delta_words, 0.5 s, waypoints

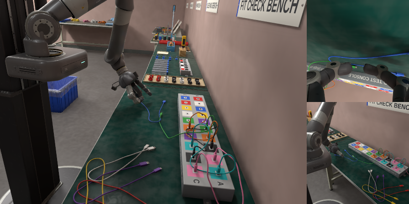R -39 484 1124, 55 77 -31, 25 19 95, 22, tips 0 -24 158, 30 125 156, 0 22 160, -30 125 157. Base. Camera 1280, 2 39 92, 100 -6 0

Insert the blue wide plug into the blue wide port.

R right 12 up 23 near 2 tipaway 0 open 1t500500500i500500501m500500500r500500500 B500500500
